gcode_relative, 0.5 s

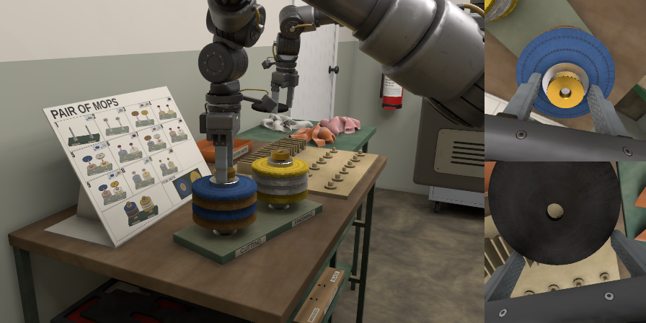R 608 -481 165, 8 -3 -100, -9 -100 3, 106. L 473 194 147, 0 0 -100, -31 95 0, 58. Camera 93 913 405, 41 -87 -28, -90 -43 0

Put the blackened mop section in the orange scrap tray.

T1 G91 G1 X0.1 Y0.1 Z0.0 A0.0 B0.0 C0.0 S97.1
T2 G91 G1 X-5.8 Y1.1 Z29.0
